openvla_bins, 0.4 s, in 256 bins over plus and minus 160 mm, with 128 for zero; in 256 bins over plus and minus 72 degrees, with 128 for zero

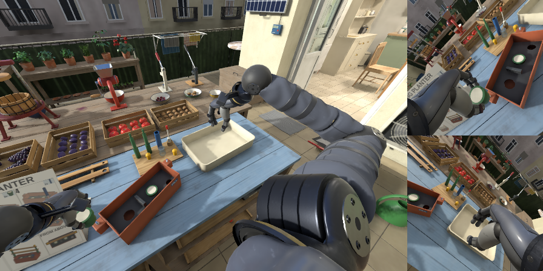R 55 -38 571, 0 76 65, -64 -50 58, 30, tips 15 24 125, 23 69 125, 6 69 125, -10 40 66, -22 39 59. L -363 239 464, 0 76 65, 36 60 -71, 42, tips 15 -16 124, 24 -73 125, 7 -74 125, -10 -43 56, -22 -42 51. Base. Head -46 40. Camera 680, 0 -76 -65

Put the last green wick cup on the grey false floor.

128 128 128 128 128 128 81 128 128 128 128 128 128 128 128 128 128 128 128 128 128 128 174 126 183 128 128 128 73 128 128 128 128 128 128 128 128 128 128 128 128 128 128 128 128 128 128 128 128
